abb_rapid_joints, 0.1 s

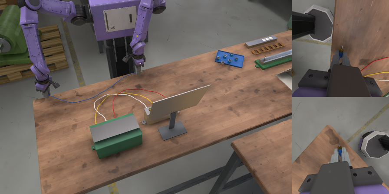R joints 153 44 -21 108 -47 -48 138, 382 -518 41, -8 -16 -98, -90 44 0, 12. L joints 145 -13 33 128 -23 -18 161, 321 51 31, 0 -3 -100, 100 9 0, 12. Torso joints 782. Base. Camera 1410 -174 1069, -63 16 -76, 25 97 -1
T_ROB_R: MoveAbsJ [153.3,43.9,-20.6,108.2,-47.4,-47.9,137.8], vmax, fine, tool0;
T_ROB_R: g_MoveTo 12.2;
T_ROB_L: MoveAbsJ [145.0,-13.3,32.8,128.4,-23.3,-18.3,160.6], vmax, fine, tool0;
T_ROB_L: g_MoveTo 12.0;
Set_torso [781.9];
Set_base [0.0,0.0,0.0];

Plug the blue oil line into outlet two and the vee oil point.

T_ROB_R: MoveAbsJ [156.5,40.3,-16.6,114.0,-48.5,-49.7,136.0], vmax, fine, tool0;
T_ROB_R: g_MoveTo 0.2;
T_ROB_L: MoveAbsJ [145.5,-8.9,32.7,126.7,-22.4,-24.1,153.2], vmax, fine, tool0;
T_ROB_L: g_MoveTo 0.2;
Set_base [-0.1,0.0,0.0];
